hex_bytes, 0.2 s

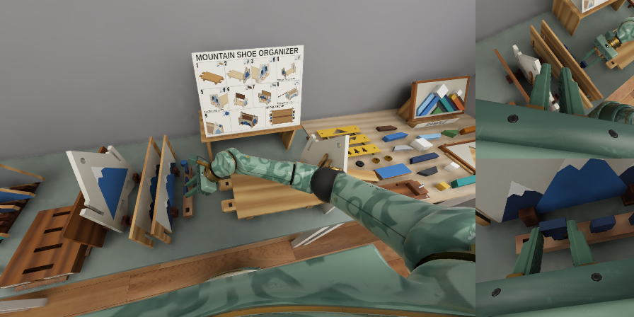R -184 539 280, -75 64 -14, -19 -1 98, 31. L -467 172 187, 42 64 64, 83 0 -55, 12. Base. Camera 628, 0 78 62, 100 0 0

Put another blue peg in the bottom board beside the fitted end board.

7957705F9800800800FD6800800800800800800E42800800800
